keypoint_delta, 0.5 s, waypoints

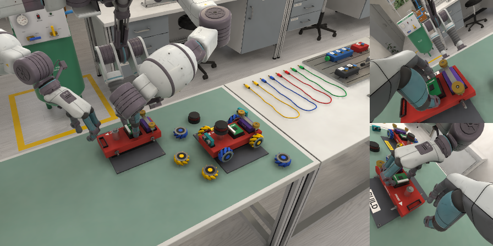R -342 647 732, 0 100 0, 87 0 -48, 38, tips 22 29 153, 34 87 155, 9 87 154. L -204 697 814, 2 100 9, 50 7 -86, 49, tips 21 -21 153, 34 -91 155, 9 -90 155. Base. Camera 780, -1 64 77, 100 1 0

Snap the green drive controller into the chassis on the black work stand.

R500500500497501501505501497t500500500i500500500m499500499 L503516509490497499505504474t505451483i497526493m499524491 B500500500
